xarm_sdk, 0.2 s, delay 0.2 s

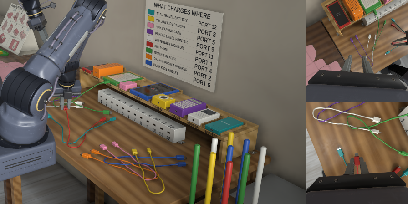R 380 157 58, 13 35 -93, 94 -34 0, 16. L 450 438 262, 28 -20 -94, -58 -81 0, 30. Base. Camera -403 -1260 696, 62 70 -35, 76 -65 5
right.set_servo_cartesian([379.9, 156.6, 58.1, 179.9, -22.0, 70.4])
right.set_gripper_position(124)
left.set_servo_cartesian([450.2, 438.1, 261.8, -179.9, -20.2, -35.6])
left.set_gripper_position(235)
base.move(0.0, 0.0, 0.0)

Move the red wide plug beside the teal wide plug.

right.set_servo_cartesian([292.7, 179.2, 56.0, 179.8, -21.8, 84.4])
right.set_gripper_position(1)
left.set_servo_cartesian([450.3, 438.1, 261.6, -179.9, -20.2, -35.5])
